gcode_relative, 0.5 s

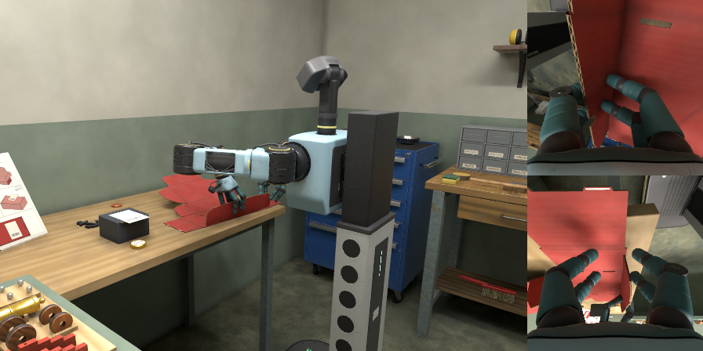R 399 -171 43, 4 42 -91, -100 9 -1, 44, tips 19 -30 131, 19 30 131, -19 30 131, -19 -30 131. L 411 37 34, -26 -18 -95, 96 1 -26, 0, tips 19 -4 127, 19 -18 129, -19 -24 130, -19 -13 121. Base. Camera -563 1151 508, 58 -78 -22, -80 -60 2

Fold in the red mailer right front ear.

T1 G91 G1 X45.5 Y55.0 Z0.2 A0.9 B6.5 C2.9 S44.0
T2 G91 G1 X0.6 Y0.2 Z-0.3 A-0.2 B-0.2 C0.1 S0.0
T2 M100 (middle) 0.5 -1.3 0.5
T2 M100 (ring) 0.0 -0.5 -1.1
